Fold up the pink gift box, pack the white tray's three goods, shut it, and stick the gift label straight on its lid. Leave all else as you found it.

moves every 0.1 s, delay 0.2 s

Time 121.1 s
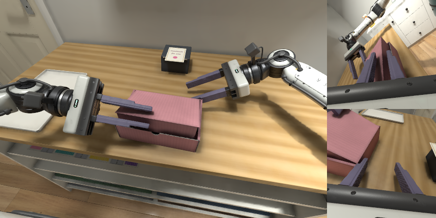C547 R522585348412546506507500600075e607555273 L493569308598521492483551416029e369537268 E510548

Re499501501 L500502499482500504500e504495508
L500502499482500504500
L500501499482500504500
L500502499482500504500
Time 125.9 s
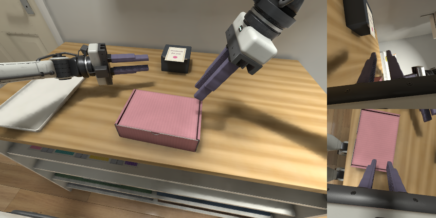C547 R523563324459591509520500598029e609517273 L488568370597507524507400500029e387535293 E510548

L524511523491495500500
L525511513497498500500
L516507506
hold
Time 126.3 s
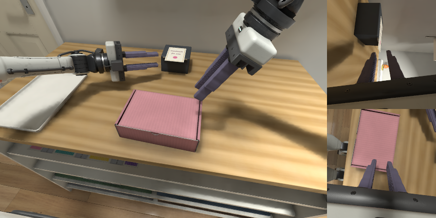C547 R523563324459591509520500598029e609517273 L497573382595511531505402520029e398535302 E510548

hold
hold
L509501502
L517502505
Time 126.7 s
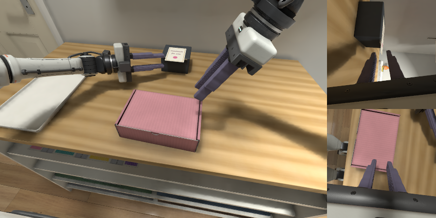C547 R523563324459591509520500598029e609517273 L501574384594511531504402521029e401537304 E510548

L520502506
L518502506
L513502504
L507501503
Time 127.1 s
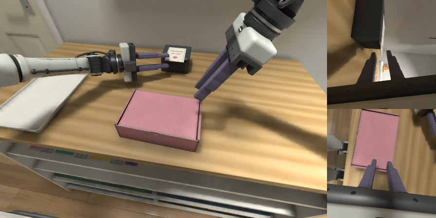C547 R523563324459591509520500598029e609517273 L506575385594511531504402521029e405538306 E510548

L503500501
hold
L500500500
hold
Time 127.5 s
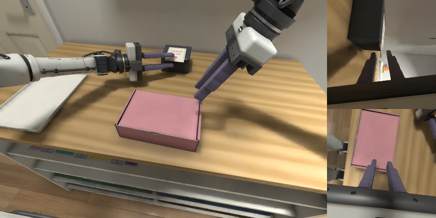C547 R523563324459591509520500598029e609517273 L510575387594511531504402521029e409539308 E510548

hold
hold
L500500500500500500471
hold
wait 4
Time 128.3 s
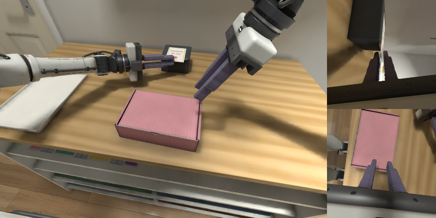C547 R523563324459591509520500598029e609517273 L510575387594510531504402520003e408539308 E510548

L499503500
L498497499
L497487499
L494476498
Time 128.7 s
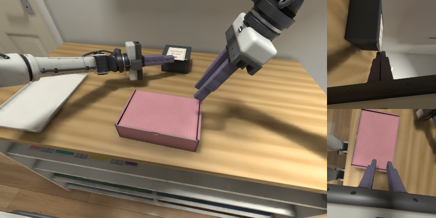C547 R523563324459591509520500598029e609517273 L510574387595510531504402520000e408539308 E510548

L491472490e485477492
L491472477
L491477464500501500500
L492488455
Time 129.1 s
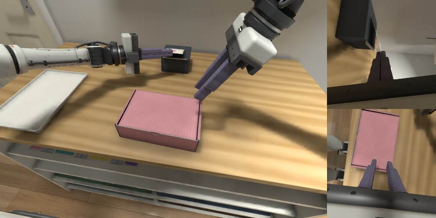C547 R523563324459591509520500598029e609517273 L508566385594511531504402521000e404533306 E510548

L493496451
L494499449
L495500449500502500500
L495501449
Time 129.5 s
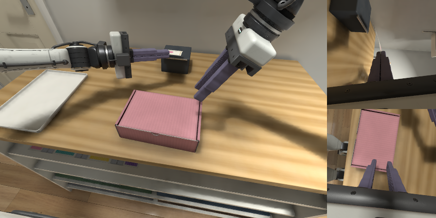C547 R523563324459591509520500598029e609517273 L505560369594511531504402521000e389529295 E510548

L495502448
L494502448
L493503449500502499500
L493505450
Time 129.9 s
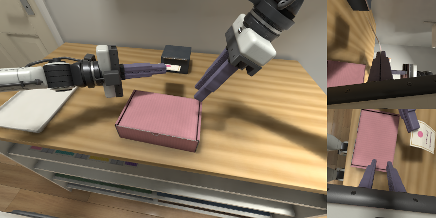C547 R523563324458591508520500598029e609517273 L502560344595511530505402520000e378533283 E510548

L493507455
L495506462
L496510473
L497518482
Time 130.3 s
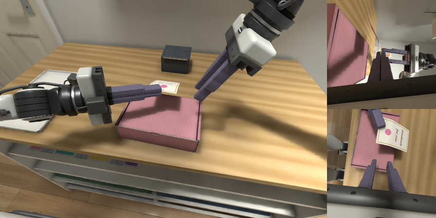C547 R523563324459591509520500598029e609517273 L498562323595510529504402520000e370537269 E510548

L498523487500501500500
L499523490
L499517493
L500511495
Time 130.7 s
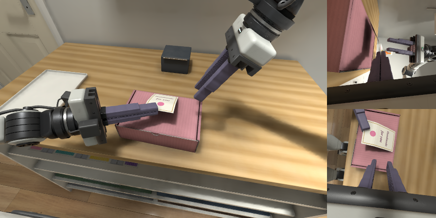C547 R523563324459591509520500598029e609517273 L497567314595510529504402520000e367540263 E510548

L500505497
hold
hold
hold
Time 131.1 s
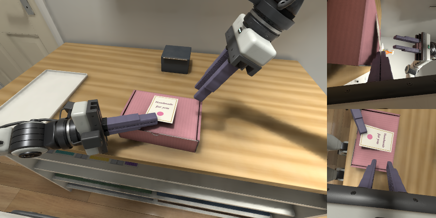C547 R523563324459591509520500598029e609517273 L496574311595510529504402520000e367541263 E510548

R490503502498500501500
R479506505495501501500
R470508508492501501500
R464509510491501502500
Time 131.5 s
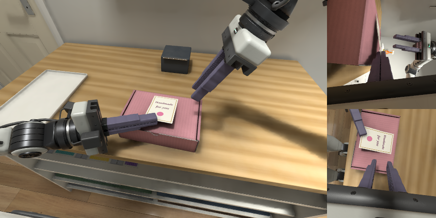C547 R520564324458590507520502598029e608518274 L496574311595510529505402520000e367541263 E510548

R462512510491501502500
R465514509492501502500
R475517507
R485520504499500501500
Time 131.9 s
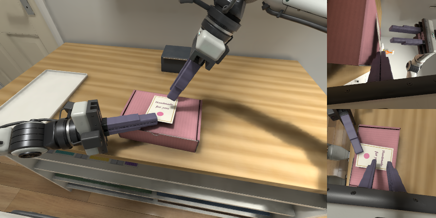C547 R505569328456590495521516596029e594520284 L496574311595510529505402520000e367541263 E510548

R494516501
R499511501
hold
hold
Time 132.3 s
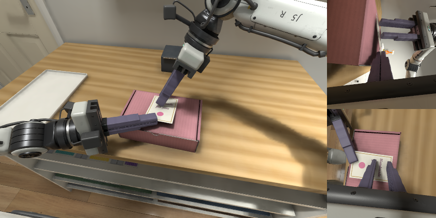C547 R499576330455589492521519596029e587524288 L496574311595510529505402520000e367541263 E510548

hold
L500500499500500500512
hold
hold
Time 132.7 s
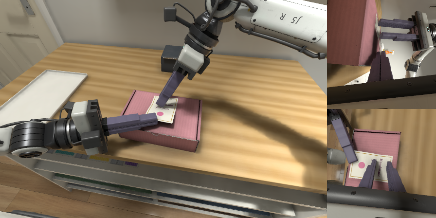C547 R499576330455589492521519596029e587525288 L496574311595510529505402520000e367541263 E510548

hold
L500500500
hold
L500499500
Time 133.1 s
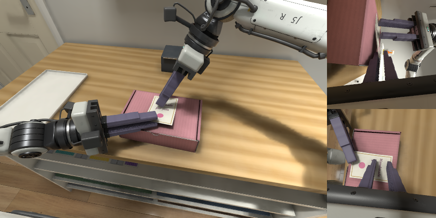C547 R499576330455589492521519596029e587525288 L496574311595510529505402520012e367541263 E510548

L500497500
L496496501500502499500
L489496501500506498500
L484498500499510498500
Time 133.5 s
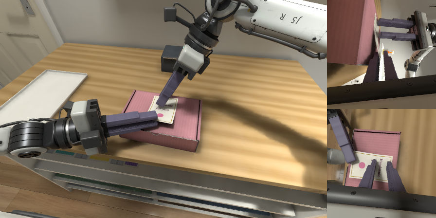C547 R499576330455589493521519596029e587525288 L496573311595510528504402520012e367541263 E510548

L482499498499511498500
R501504500504501499500 L481499499499510499500
R501507500514501496500 L481498501499507499500
R501508499519500495500 L479496503500505499500
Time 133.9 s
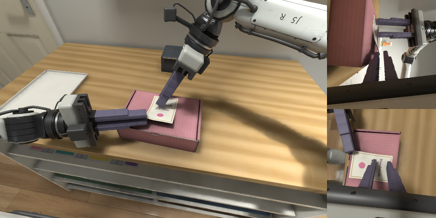C547 R499577330455589493521518596029e587525288 L489572311599507515504402520012e366538260 E510548

R501507499512500497500 L475493506500505499500
R501504499 L471491508500506499500
R501500500 L470491508499506499500
R500497495e499493499 L470491508499506498500
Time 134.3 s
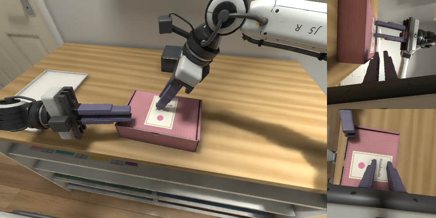C547 R499578330458590512523497597029e592521285 L479569312600506506505402520012e365537257 E510548

R497496485 L471491509500506498500
R496499480 L473490508500507498500
R497505487 L478492507500506499500
R499508496 L485495506500504499500
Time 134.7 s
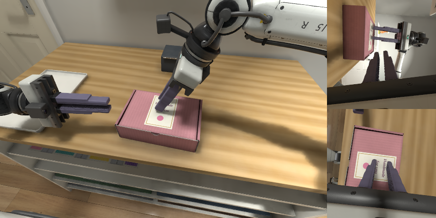C547 R498576325459590511522498597029e593519284 L465565316600504497505402520012e365536256 E510548

R500506499 L493497503
R500504499
R500500499
R499496495
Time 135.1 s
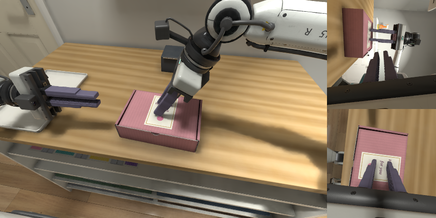C547 R498578323459590512523497597029e594519284 L460563318600503491505402520012e366537258 E510548

R496496484
R495499479
R497506487
R499509496
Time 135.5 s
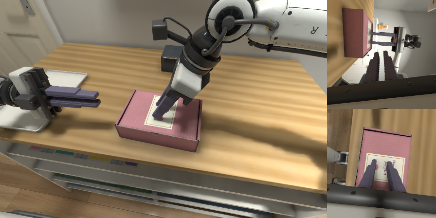C547 R497577320459590511522498597029e594518283 L460563318600503492504402520012e366537258 E510548

R500506499
R500504499
R500498499
R500493499
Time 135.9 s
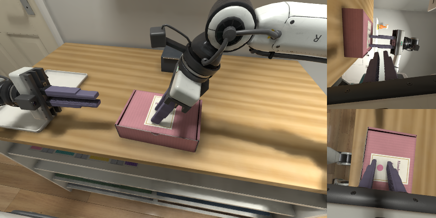C547 R496578317459590512523497597029e595518283 L460563318600503492504402520012e366537258 E510548

hold
hold
hold
R508488498499500500540 L493494502500500500540
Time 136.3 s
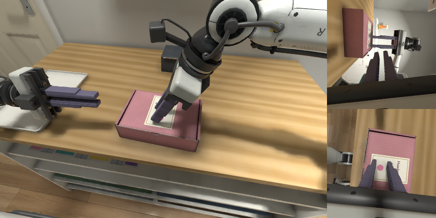C547 R496576316459590511522498597029e594517283 L460563318600503492504402520012e366537258 E510548

R518476495499500500540 L486488504500500500540
R531472491499500500540 L483485503500500500540
R541473490499499500540 L483486504500500500540
R548476490499499500540e534495472 L484486504500500500536
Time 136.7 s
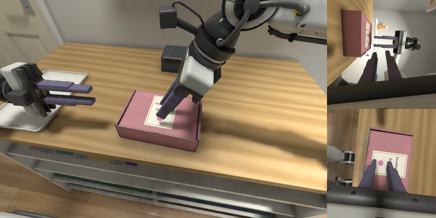C547 R502569315459590511522499597029e597515281 L456560319600503492504402520033e365536257 E510548

R551480490499500500521 L484486504
R552482489 L484486503
R551483490 L485487503
R543486492 L490492502
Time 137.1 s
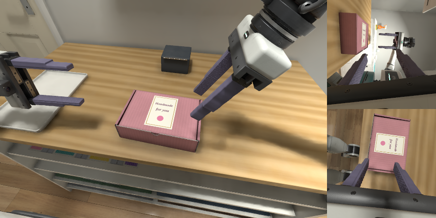C547 R523559311458590510522500597069e612514269 L448554321600503492505402520080e365535255 E510548

R533489494
R518494497
R506499499
hold
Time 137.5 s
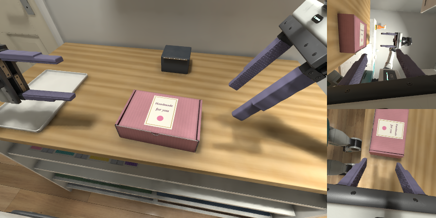C547 R539553307458590510522500597080e623516257 L445551321600503492505402520080e365535254 E510548

hold
R500500500
hold
hold
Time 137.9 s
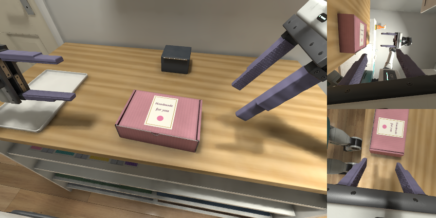C547 R540554307459590509522500598080e623516256 L445551321600503492504402520080e365535254 E510548

hold
hold
hold
hold
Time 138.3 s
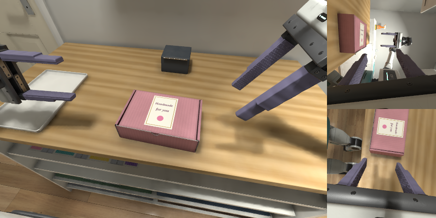C547 R540553307459591509522500598080e623516256 L445551321600503492504402520080e365535254 E510548

hold
hold
hold
hold
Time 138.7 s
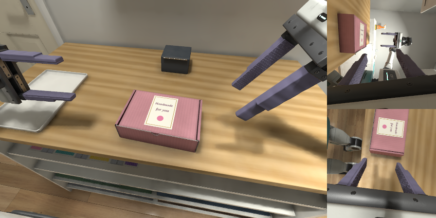C547 R540553307459591509522500598080e623516256 L445551321600503492504402520080e365535254 E510548

done
